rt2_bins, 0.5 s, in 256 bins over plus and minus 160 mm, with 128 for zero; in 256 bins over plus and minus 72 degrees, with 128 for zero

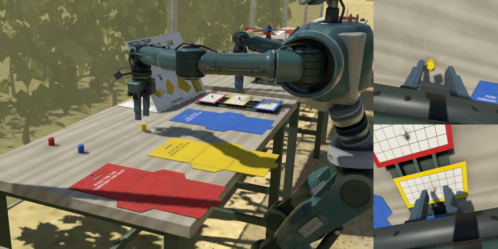R 422 -357 63, -2 0 -100, 1 -100 0, 29. L 602 145 54, 0 0 -100, 0 -100 0, 44. Base. Camera -159 1468 503, 39 -87 -30, -91 -41 2

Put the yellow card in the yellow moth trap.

0 128 128 128 128 128 128 188 128 128 128 128 128 128 152 127 128 128
